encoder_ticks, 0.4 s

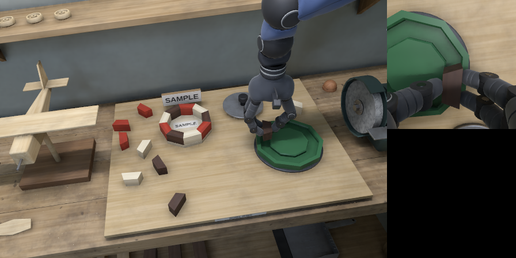R joints 126 36 -125 124 -65 16 105, 634 -186 108, 1 -2 -100, 38 93 -1, 19, tips 0 -21 176, 15 21 178, -15 21 178. Torso joints 647. Base. Camera 60 168 737, 70 -17 -69, -31 -95 -8
3479,2460,627,3461,1303,2230,3239,19,0,-21,176,15,21,178,-15,21,178,647,0,0,2048

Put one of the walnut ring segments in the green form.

3451,2462,623,3464,1314,2194,3247,5,0,-13,173,15,14,176,-15,14,176,647,0,0,2048
